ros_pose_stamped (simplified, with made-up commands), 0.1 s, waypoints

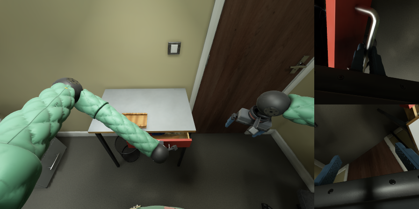R 478 -400 992, 14 0 -99, 41 91 6, 110. L 496 -15 732, 49 0 -87, -87 -1 -49, 12. Base. Head 0 46. Camera 140 -5 1516, 69 0 -72, 0 -100 0
right_pose: {position: {x: 0.4778, y: -0.3995, z: 0.9917}, orientation: {x: 0.214, y: 0.974, z: 0.016, w: 0.068}}
right_gripper: {position: 0.1099}
left_pose: {position: {x: 0.4965, y: -0.0148, z: 0.7321}, orientation: {x: -0.686, y: 0.682, z: -0.179, w: 0.179}}
left_gripper: {position: 0.0120}
base: {forward: 0.0000, left: 0.0000, turn_left: 0.000}
head: {pan: -0.001, tilt: 0.800}

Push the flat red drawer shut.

right_pose: {position: {x: 0.4777, y: -0.3993, z: 0.9918}, orientation: {x: 0.213, y: 0.975, z: 0.015, w: 0.068}}
left_pose: {position: {x: 0.5305, y: -0.0154, z: 0.7317}, orientation: {x: -0.683, y: 0.684, z: -0.181, w: 0.180}}
left_gripper: {position: 0.0094}
head: {pan: 0.012, tilt: 0.793}
